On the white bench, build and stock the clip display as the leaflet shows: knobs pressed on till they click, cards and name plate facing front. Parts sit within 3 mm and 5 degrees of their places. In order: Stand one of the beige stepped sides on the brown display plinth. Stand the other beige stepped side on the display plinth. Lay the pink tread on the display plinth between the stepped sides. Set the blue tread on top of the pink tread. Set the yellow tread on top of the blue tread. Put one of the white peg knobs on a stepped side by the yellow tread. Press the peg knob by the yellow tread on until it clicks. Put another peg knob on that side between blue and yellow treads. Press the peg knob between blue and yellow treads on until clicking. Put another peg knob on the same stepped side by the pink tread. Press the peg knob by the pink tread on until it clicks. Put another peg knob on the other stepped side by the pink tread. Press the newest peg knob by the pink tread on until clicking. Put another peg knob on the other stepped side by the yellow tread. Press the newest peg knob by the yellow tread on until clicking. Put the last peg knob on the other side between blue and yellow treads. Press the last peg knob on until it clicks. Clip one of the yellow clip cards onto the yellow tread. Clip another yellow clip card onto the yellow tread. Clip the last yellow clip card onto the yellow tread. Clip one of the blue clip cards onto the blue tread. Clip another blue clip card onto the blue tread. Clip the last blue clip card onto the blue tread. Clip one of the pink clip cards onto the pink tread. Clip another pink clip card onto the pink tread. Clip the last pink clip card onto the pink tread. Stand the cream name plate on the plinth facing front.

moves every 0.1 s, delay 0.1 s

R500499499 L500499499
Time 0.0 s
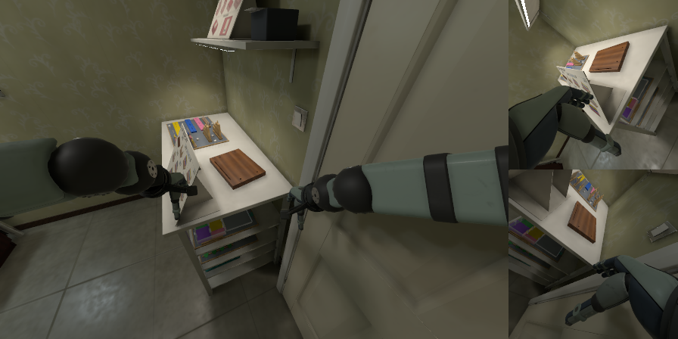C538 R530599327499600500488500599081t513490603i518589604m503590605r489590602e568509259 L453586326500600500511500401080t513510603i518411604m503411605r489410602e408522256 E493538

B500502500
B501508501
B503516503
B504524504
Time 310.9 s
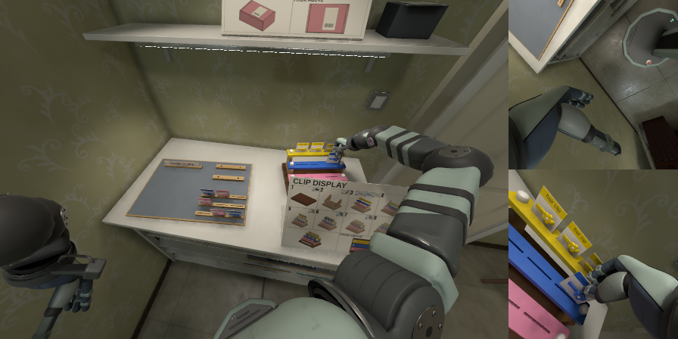C547 R596633400497600508498492600000t512533604i519545605m505543605r492537546e599560305 L421594250490555417527421445080t513510603i518411604m503410605r489410602e416510223 E474547

R498498498
hold
R498498498
R499498498
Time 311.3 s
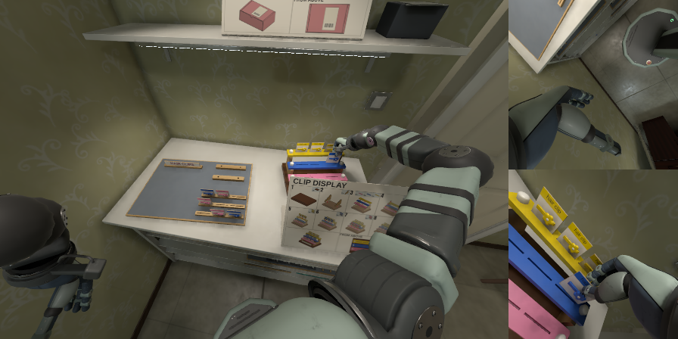C547 R596633400497600508498492600000t512533604i519545605m505543605r492537546e599560305 L421594250490555417527421445080t513510603i518411604m503410605r489410602e416510223 E474547

hold
hold
R499500498500498499500
R498501498501497498500
R498502498501497497500
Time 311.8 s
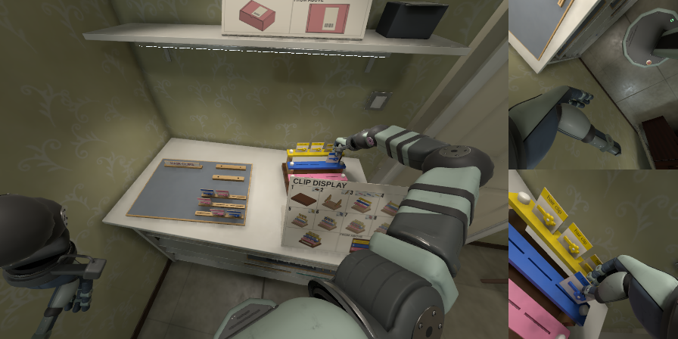C547 R596633400498600508496492600000t512533604i519545605m505543605r492537546e599560305 L421594250490555417527421445080t513510603i518411604m503410605r489410602e416510223 E474547

R499502498501497497500
R499501498501497497500
R499501497501497498500
R499500498
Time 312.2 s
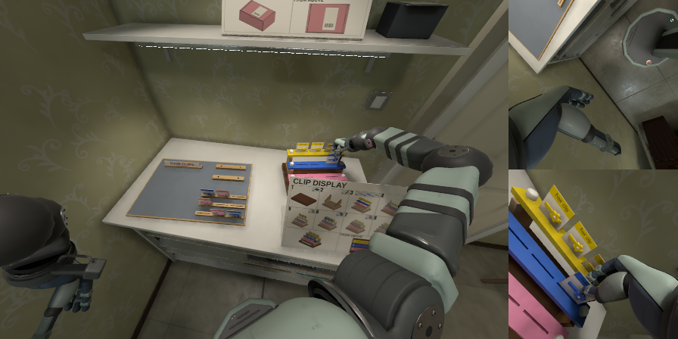C547 R595634399502600510491490599000t512533604i519545605m505543605r492537546e599560305 L421594250490555417527421445080t513510603i518411604m503410605r489410602e416510223 E474547

hold
hold
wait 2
R499500498
R499501499500501499500
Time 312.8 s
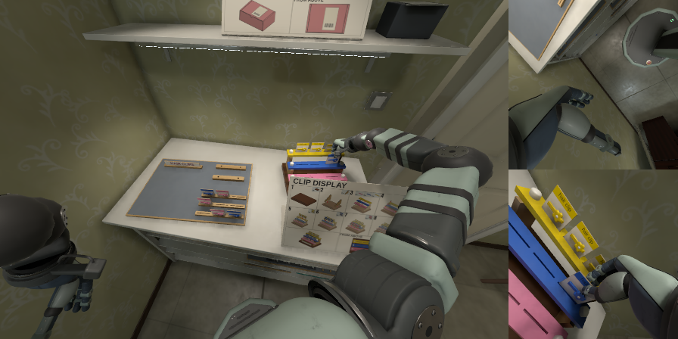C547 R595635399502599510490490599000t512533604i519545605m505543605r492537546e599561305 L421594250490555417527421445080t513510603i518411604m503410605r489410602e416510223 E474547

hold
R500500499500500500500
hold
R499499499
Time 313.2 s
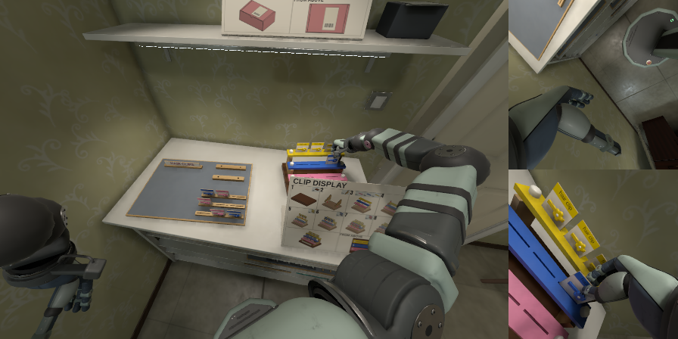C547 R595636400503599510491491599000t512533604i519545605m505544605r492537546e599561306 L421594250490555417527421445080t513510603i518411604m503410605r489410602e416510223 E474547

hold
R498499499
hold
R498500498
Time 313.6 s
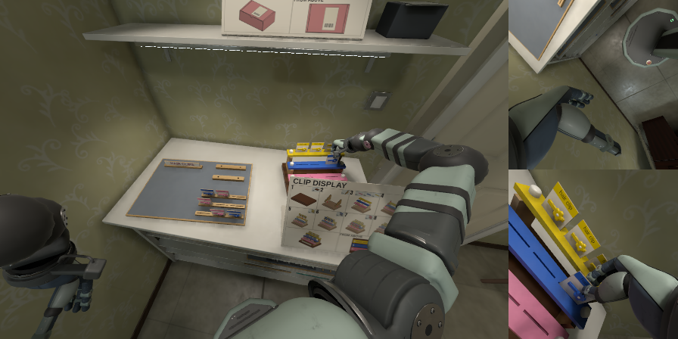C547 R595636400503599510491491599000t512533604i519545605m505544605r492537546e598561307 L421594250490555417527421445080t513510603i518411604m503410605r489410602e416510223 E474547

R499500497501500501500
R501501497501500502500
R502501497501500503500
R503502497501500504500
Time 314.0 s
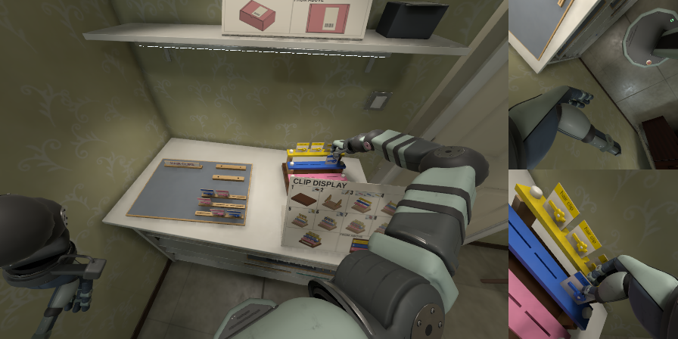C547 R595637400501599511491489599000t512533604i519545605m505543605r492537546e599562306 L421594250490555417527421445080t513510603i518411604m503410605r489410602e416510223 E474547

R502501498501500504500
R502501498
R501500497500500501500
hold
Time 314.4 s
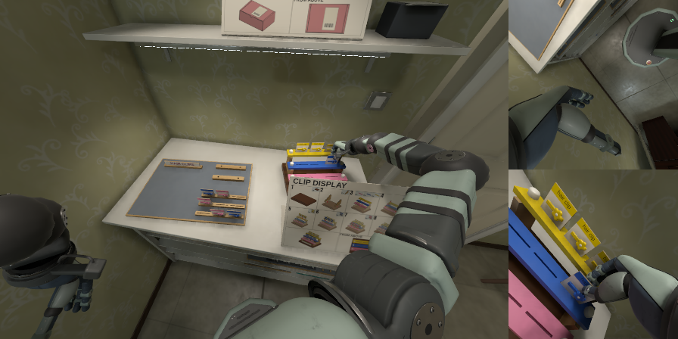C547 R596638400496599512492488599000t512533604i519545605m505543605r492537546e600563305 L421594250490555417527421445080t513510603i518411604m503410605r489410602e416510223 E474547

hold
hold
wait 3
R500500499
hold
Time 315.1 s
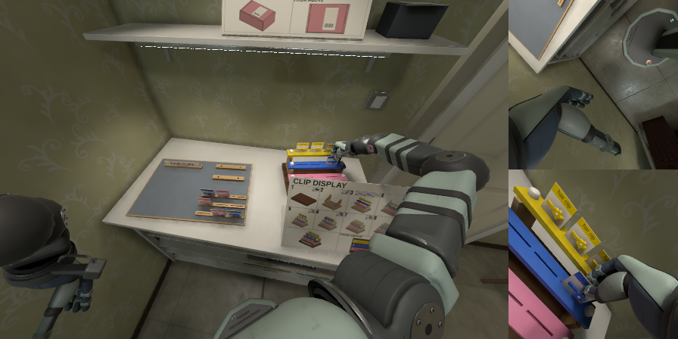C547 R596638400496599511492488599000t512533604i519545605m505544605r492537546e600563305 L421594250490555417527421445080t513510603i518411604m503410605r489410602e416510223 E474547

hold
Rt500506498i500498499m500497498
Rt500502500i500499500m500499500
Rt500499500i500501500m500501500
hold
Rt500499500i500501500m500501500
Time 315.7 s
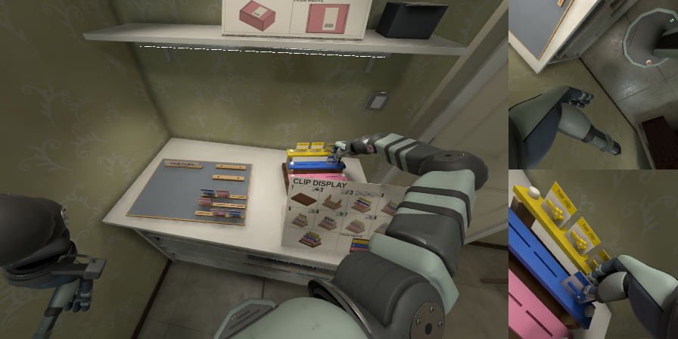C547 R596638400496599511492488599000t512532605i520545606m505545606r492537546e600563306 L421594250490555417527421445080t513510603i518411604m503410605r489410602e416510223 E474547

Rt500499500i500501500m500501500
Rt500497500i500503500m500503500
R499498498t500494500i500506500m500507500r500499502
Ri500506500r500498505
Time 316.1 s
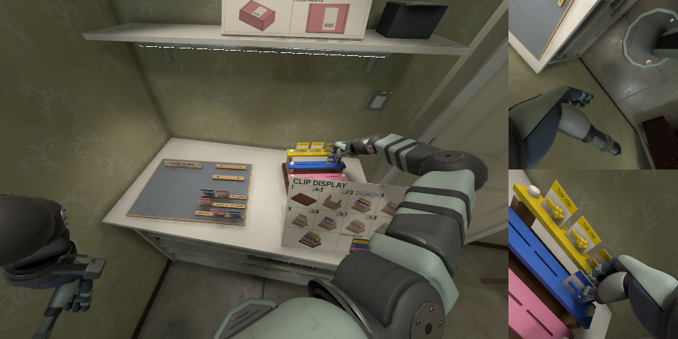C547 R596638400496599511492488599004t512530604i520547605m505547606r492537546e600563305 L421594250490555417527421445080t513510603i518411604m503410605r489410602e416510223 E474547

Rt501497500r500498506
Rr500498506
Rr500499504
Rr500500503
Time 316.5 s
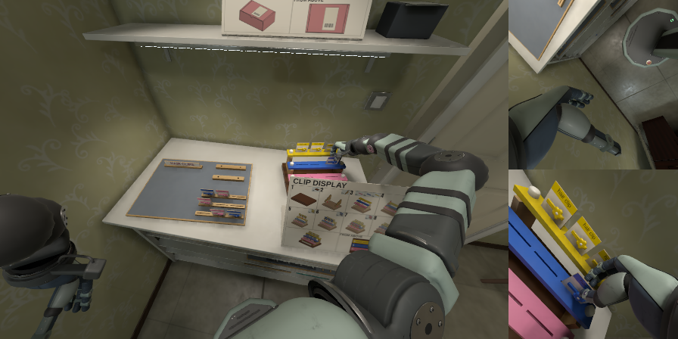C547 R596638400496599511492488599014t512526604i520553606m505552606r492534553e600563305 L421594250490555417527421445080t513510603i518411604m503410605r489410602e416510223 E474547

hold
hold
hold
R499498498501500500500
R499498498505500500500
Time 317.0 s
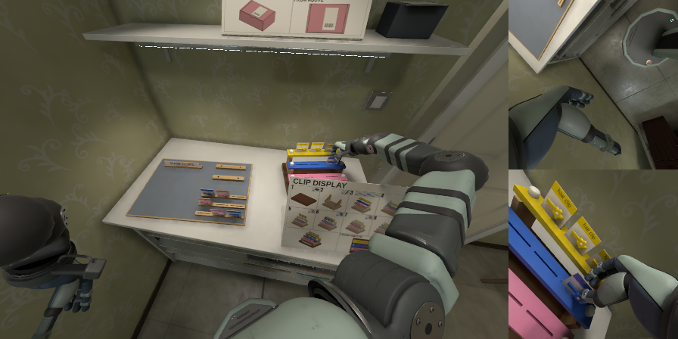C547 R596638400496599512492488599014t513526604i520553606m505552606r492534555e600563305 L421594250490555417527421445080t513510603i518411604m503410605r489410602e416510223 E474547

R500498499508500500500
R500498499510500501500
R499498499510500501500
R499498499506500500500
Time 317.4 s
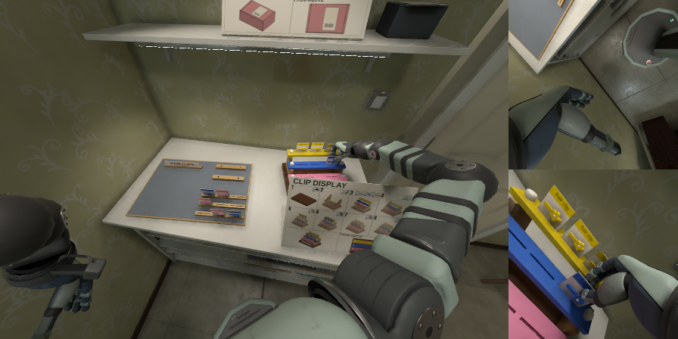C547 R596638401495597525492474596014t513526604i520553606m505552606r492534555e605568300 L421594250490555417527421445080t513510603i518411604m503410605r489410602e416510223 E474547

hold
hold
hold
hold
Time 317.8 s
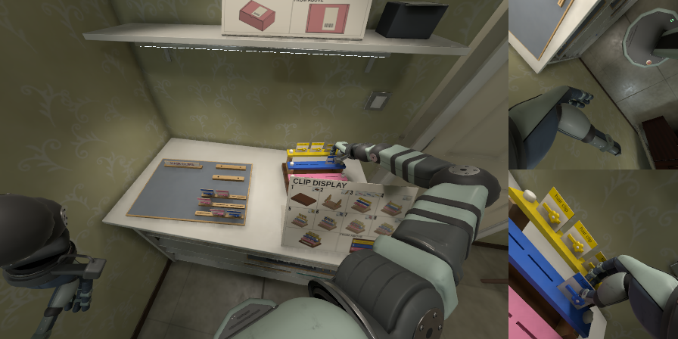C547 R596637401495596527492473596014t513526604i520553606m505552606r492534555e605568300 L421594250490555417527421445080t513510603i518411604m503410605r489410602e416510223 E474547

hold
hold
hold
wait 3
R500498498
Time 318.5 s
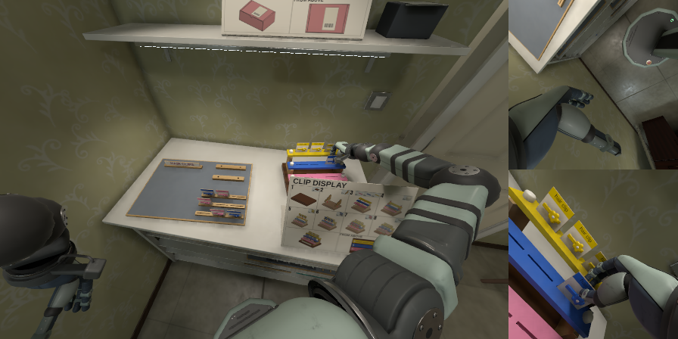C547 R596637401495596526492473596014t513526604i520553606m505552606r492534555e605568300 L421594250490555417527421445080t513510603i518411604m503410605r489410602e416510223 E474547

hold
hold
hold
R499498499
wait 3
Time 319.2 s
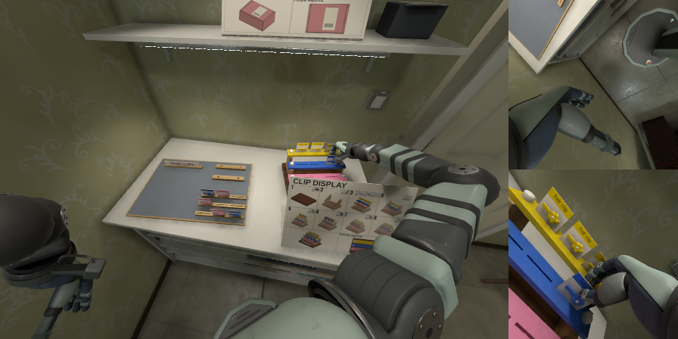C547 R596637401495596526492473596014t513526604i520553606m505552606r492534555e605568300 L421594250490555417527421445080t513510603i518411604m503410605r489410602e416510223 E474547

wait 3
R502502494500501499500e503505497
R504503491499502499500e505508495
R503493492
R499481495499500500500
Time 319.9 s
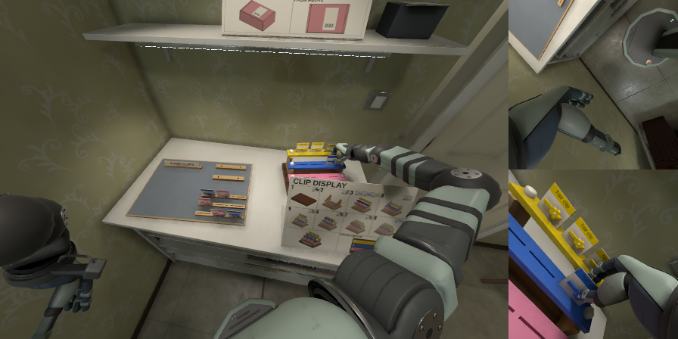C547 R597638399497597526493474596014t513526604i520553606m505552606r492534555e607571297 L421594250490555417527421445080t513510603i518411604m503410605r489410602e416510223 E474547

R492474495498500499500e506506493
R483471492497501498500e503506495
R471471488496502497500e501497500
R461472486494502495500e495483507
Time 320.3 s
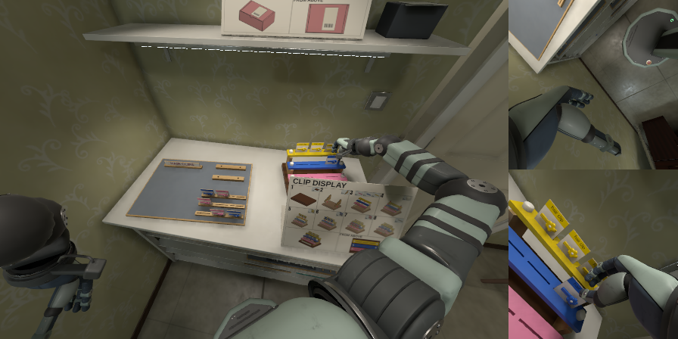C547 R592627397498597523494477597014t513526604i520553606m505552606r492534555e609573295 L421594250490555417527421445080t513510603i518411604m503410605r489410602e416510223 E474547

R458474484493502495500e489471513
R458476484494502496500e485467516
R465478485498502499500
R475486486502500503500
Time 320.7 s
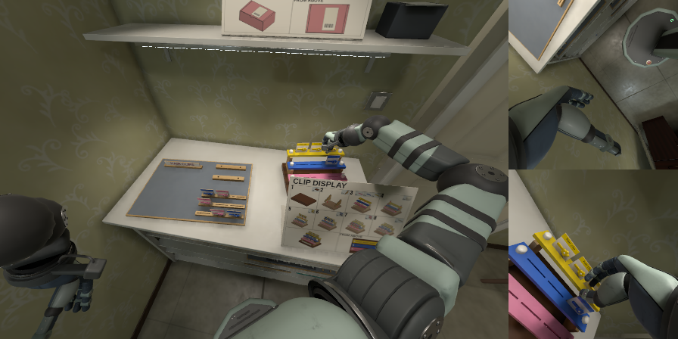C547 R574616391505599514496486599014t513526604i520553606m505552606r492534555e605562299 L421595250490555417527421445080t513510603i518411604m503410605r489410602e416510223 E474547

R491504490506499506500
R502519494508498507500
R505523497
R502519499502500501500
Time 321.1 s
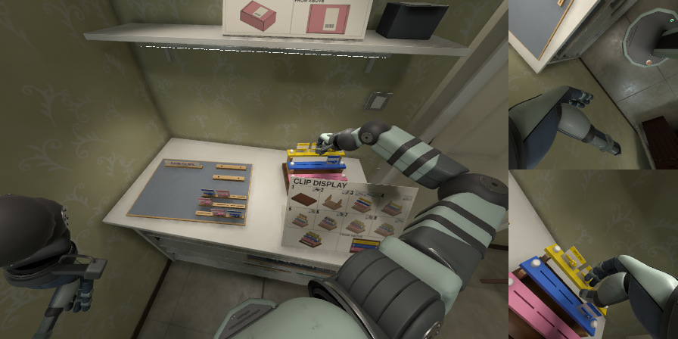C547 R571620388497597522496477597014t513526604i520553606m505552606r492534555e609575294 L421594250490555417527421445080t513510603i518411604m503410605r489410602e416510224 E474547

R499510499
hold
hold
hold
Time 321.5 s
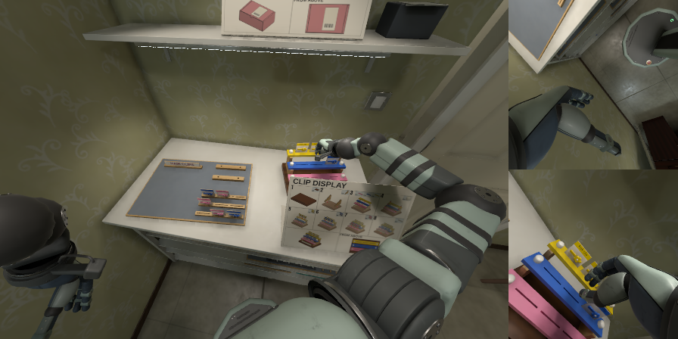C547 R571624388497597523496477597014t513526604i520553606m505552606r492534555e610576293 L421595250490555417527421445080t513510603i518411604m503410605r489410602e416510223 E474547

hold
hold
R500499499
hold
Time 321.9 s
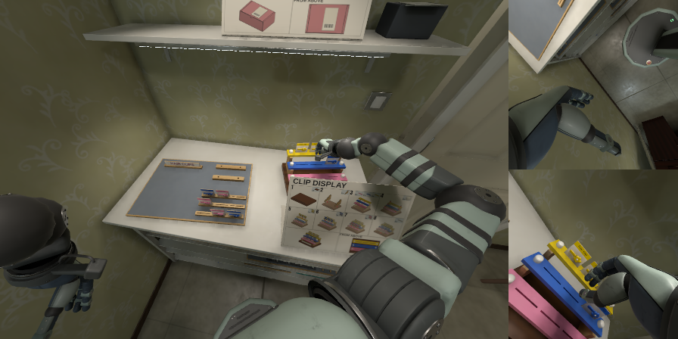C547 R571624388497597523496476597014t513526604i520553606m505552606r492534555e610576294 L421594250490555417527421445080t513510603i518411604m503410605r489410602e416510223 E474547

hold
hold
hold
B500504500
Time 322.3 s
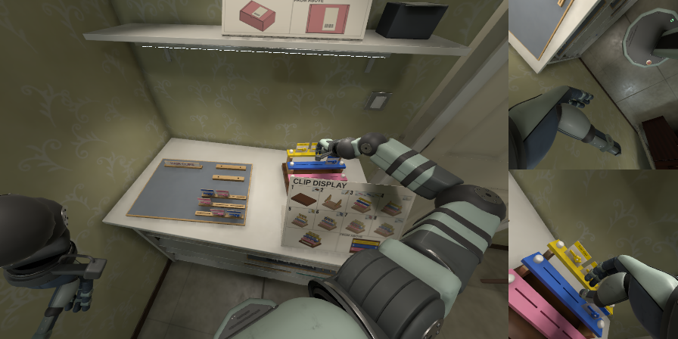C547 R571624388497597523496477597014t513526604i520553606m505552606r492534555e610576294 L421595250490555417527421445080t513510603i518411604m503410605r489410602e416510223 E474547

B499517499
B498533497
B498543496
B498543496
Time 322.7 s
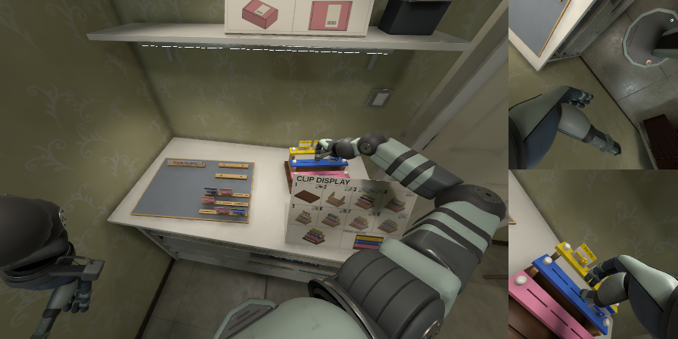C548 R570625387497597523496477597014t513526604i520553606m505552606r492534555e607576292 L420594249490555417527421445080t513510603i518411604m503410605r489410602e413510222 E474547

B499535497
B499520498
hold
hold
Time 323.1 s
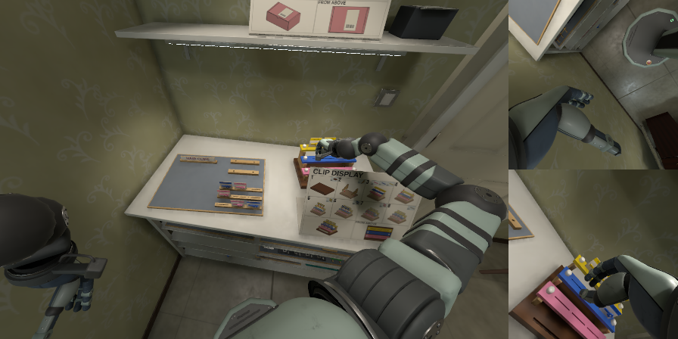C547 R573623389498597524496476597014t513526604i520553606m505552606r492534555e613576295 L423595251490555417526421444080t513510603i518411604m503410605r489410602e419510226 E474547

hold
hold
hold
hold
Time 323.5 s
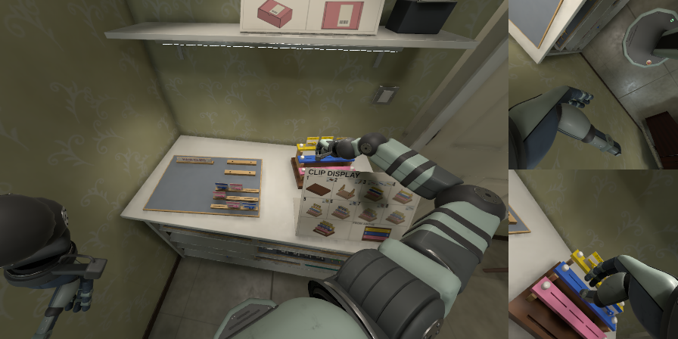C548 R571624388497597523496477597014t513526604i520553606m505552606r492534555e609576293 L421594250490555417527421445080t513510603i518411604m503410605r489410602e415510223 E474547

hold
R503501500
hold
hold
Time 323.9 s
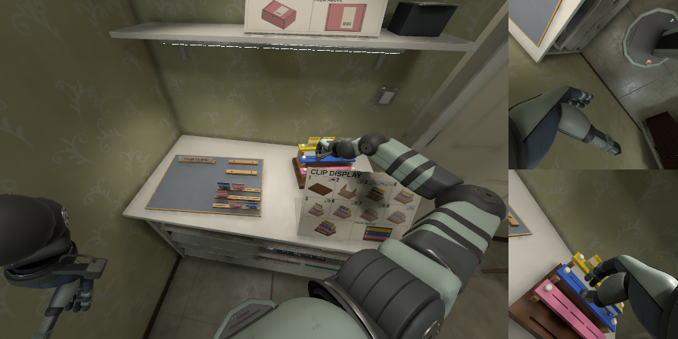C547 R571624388497597523496477597014t513526604i520553606m505552606r492534555e610576293 L421594250490555417527421445080t513510603i518411604m503410605r489410602e416510223 E474547

R491497494
R477496487500501500500
R465495481499502500500
R457496477498502499500e486469518
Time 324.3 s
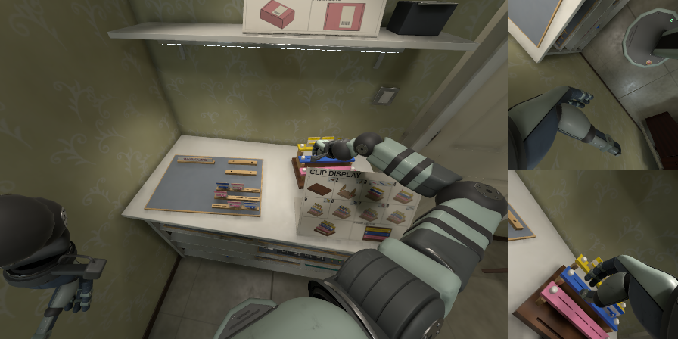C547 R563623384497597523498477597014t513526604i520553606m505552606r492534555e608571296 L421595250490555417527421445080t513510603i518411604m503410605r489410602e416510223 E474547

R453497474498502499500e479464523
R451500474498502500500e470457526
R451501475498502501500e460455529
R452506474498502501500e451463530
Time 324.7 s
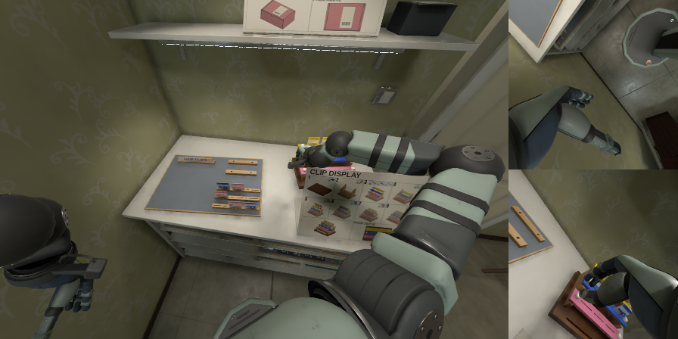C547 R542624373499598519501481598014t513526604i520553606m505552606r492534555e595554307 L421595250490555417527421445080t513510603i518411604m503410605r489410602e416510224 E474547

R452511474498502501500e445472530
R453514475498503500500e438481530
R454518476e432490528
R455522477499502501500
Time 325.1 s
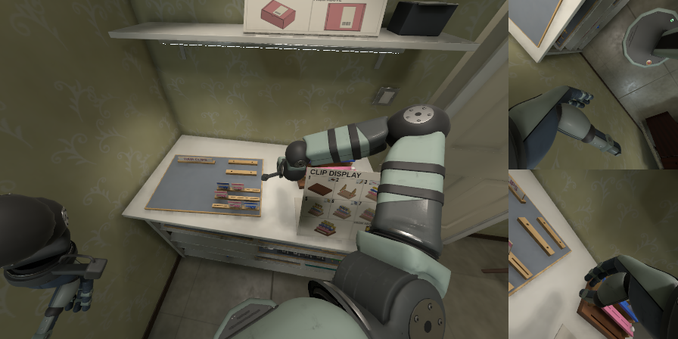C547 R522631362500599516504484599014t513526604i520553606m505552606r492534555e569545320 L421595250490555417527421445080t513510603i518411604m503410605r489410602e416510223 E474547

R457524478498502501500
R458526477498502501500
R460526478498502501500
R463525480499502500500e440514499
